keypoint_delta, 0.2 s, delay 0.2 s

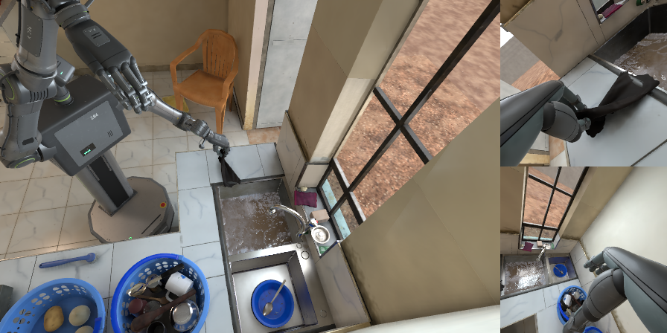R -271 445 532, 0 100 0, 84 0 -55, 114, tips 18 -13 147, 25 124 148, 5 125 149, -15 125 145, -33 123 122. L -70 1244 961, 2 100 0, -100 2 -9, 0, tips 21 -54 144, 26 -70 150, 5 -62 147, -15 -60 145, -32 -63 130. Camera 2103, 7 81 58, 100 -8 0

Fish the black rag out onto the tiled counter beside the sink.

R500500500 L485531536500499500500499501t502476488i497523491m500505497l500500500
